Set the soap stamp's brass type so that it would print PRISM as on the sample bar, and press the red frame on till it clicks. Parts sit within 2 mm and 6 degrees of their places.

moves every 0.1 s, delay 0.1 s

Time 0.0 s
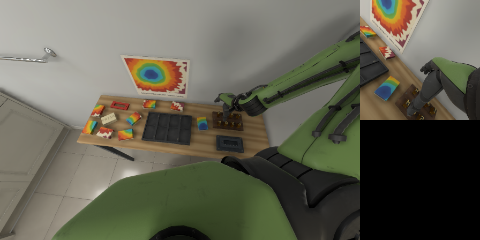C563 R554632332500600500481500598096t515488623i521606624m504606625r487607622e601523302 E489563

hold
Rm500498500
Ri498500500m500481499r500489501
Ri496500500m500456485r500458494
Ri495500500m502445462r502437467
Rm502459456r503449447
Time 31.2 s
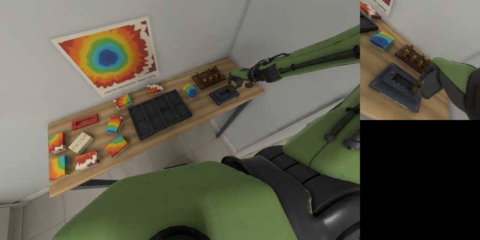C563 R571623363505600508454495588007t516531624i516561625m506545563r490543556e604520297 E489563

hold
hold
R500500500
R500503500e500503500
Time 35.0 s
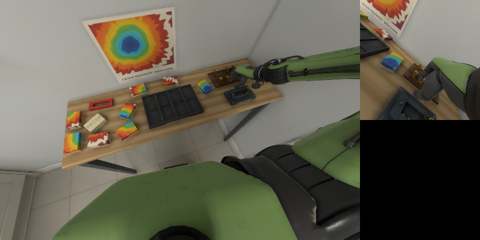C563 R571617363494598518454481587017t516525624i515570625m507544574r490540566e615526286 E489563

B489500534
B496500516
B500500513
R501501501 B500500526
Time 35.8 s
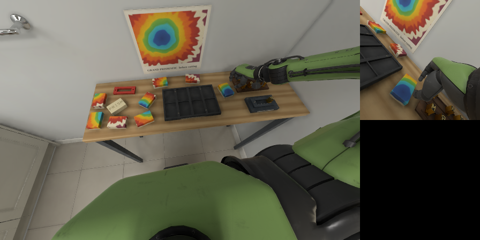C563 R572617363494598518454482587017t516525624i515570625m507544574r490540566e614526287 E489563

hold
hold
hold
hold
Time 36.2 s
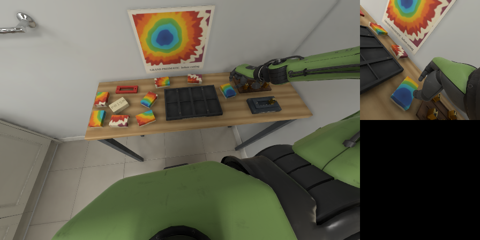C563 R571617364494598518454481587017t516525624i515570625m507544574r490540566e613526287 E489563

R507494508500501501500
R518488517500503503500
R530484524498505504500
R540484526497506504500
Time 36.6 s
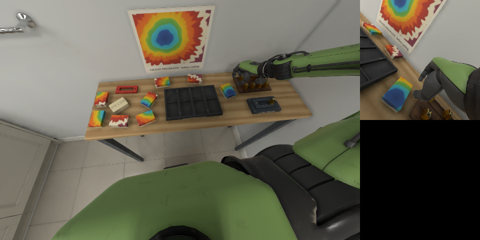C563 R576614368492598518457480588017t516525624i515570625m507544574r490540566e613525287 E489563

R547487524495507503500
R551491518494508503500
R553498511493509501500
R554505505493510500500
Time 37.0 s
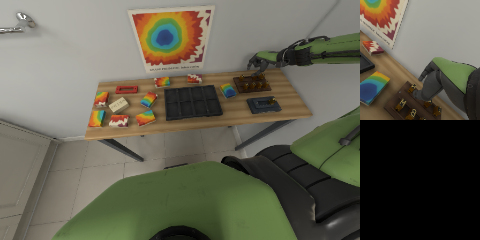C563 R600609377488599510470487594017t516525624i515570625m507544574r490540566e611525290 E489563

R552512498492511499500
R549517492492511499500
R539517490494509498500
R528515490496507498500
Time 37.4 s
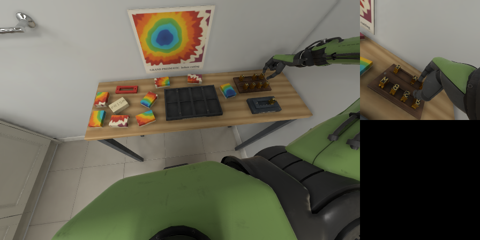C563 R618614375490599502483497598017t516525624i515570625m507544574r490540566e611529292 E489563

R515509494
hold
hold
hold
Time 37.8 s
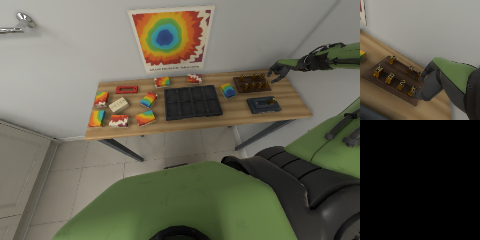C563 R624617373491600500487499599017t516525624i515570625m507544574r490540566e612532292 E489563

hold
R499505498
R498509497500501499500
R498513497501501497500
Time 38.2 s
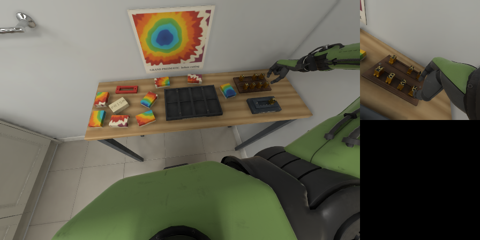C563 R624619372492600500488499599017t516525624i515570625m507544574r490540566e612532292 E489563

R498514499501500494500
R499513500500500494500
R499509501499500495500
R499505500
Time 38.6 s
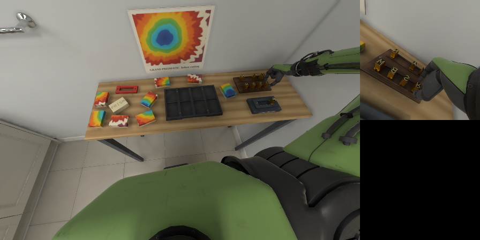C563 R624624372500600500488500599017t516525624i515570625m507544574r490540566e611533293 E489563

hold
hold
hold
hold
hold
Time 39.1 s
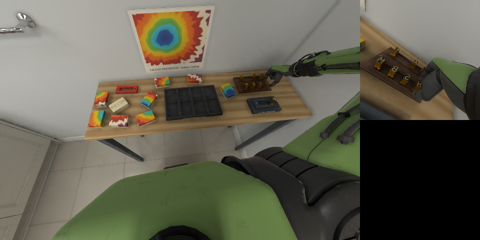C563 R623625372500600500488500599017t516525624i515570625m507544574r490540566e611533294 E489563

R499499501
hold
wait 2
Rt499504500i500496500
hold
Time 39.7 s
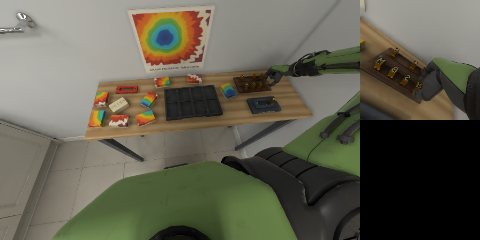C563 R623625372500600500488500599017t516525624i515570625m507544574r490540566e611532294 E489563

Ri500495500
Rt500504500i500495500
Ri500495500
Rt500504500i500495500
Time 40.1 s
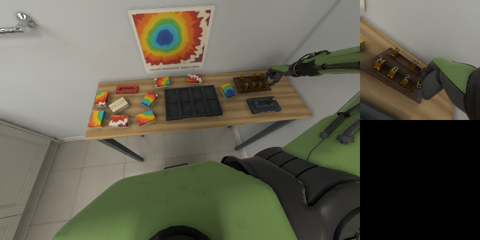C563 R623625372500600500488500599010t515529624i515564625m507544574r490540566e611532294 E489563

Rt500499500i500499500
Rt501504499i501496499
Rt501508498i501492497m500500497r500500497
Rt501512497i502489496
Rt501511497m500500497r500500497
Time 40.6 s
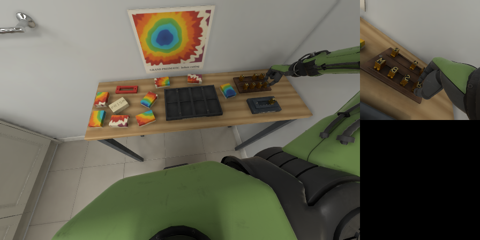C563 R623625372500600500488500599007t515530624i516561625m507544572r490540563e611532294 E489563

Rt501512497m500500497r500500497
Rm500500497
Rt501511497i501490497m500500497r500500497
Rm500500497r500501497
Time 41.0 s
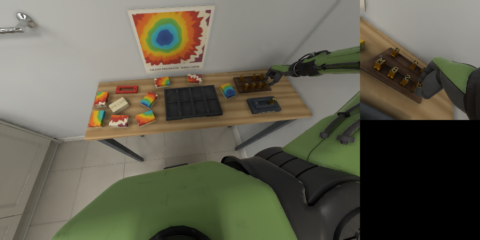C563 R623625372500600500488500599007t515531624i516561625m507544569r490540560e611533294 E489563

R500499500
R500495500m500500497r500501498e500495500
R500489500e500489500
R499482500m500500497r500501498e500483500
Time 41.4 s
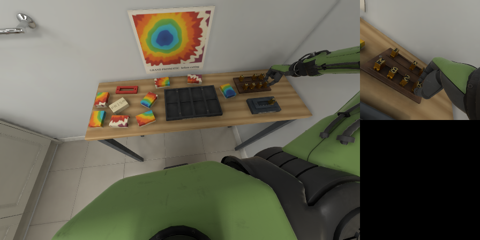C563 R623625372500600499488500599007t515531624i515561625m507544565r490541557e610532294 E489563

R499477499e500479500
R499473499e501477499
R500471499e501477499
R499474499e500477500
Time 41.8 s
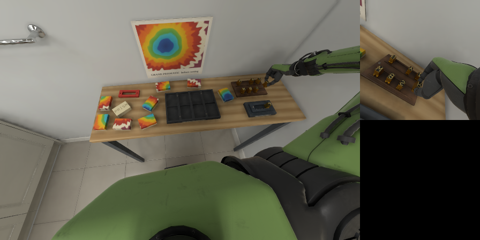C563 R623624372499600500487500599007t515531624i515561625m507544563r490542556e611532293 E489563

R499476499e500478500
R499477499e500478500
R499475499e500478500
R499475499e500478500
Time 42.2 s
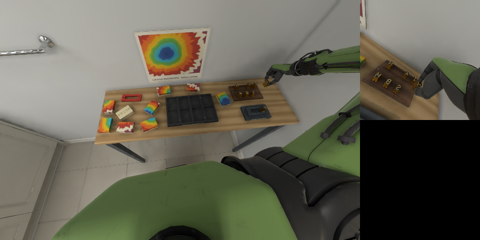C563 R623624372499600500487500599007t515531624i515561625m507544563r490542556e611532293 E489563

R499476498e500478500
R499476498e500478500
R499477499e500478500
R500476499e500478500
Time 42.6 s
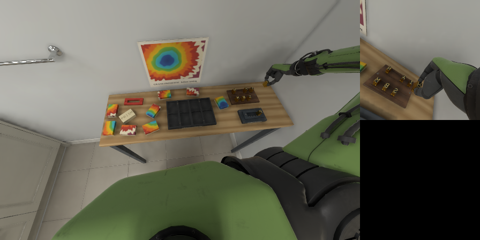C563 R623624372499600500487500599007t515531624i515561625m507544563r490542556e611532294 E489563

R499475499e500478500
R499475499e500478500
R499476499e500478500
R499478499e500478500
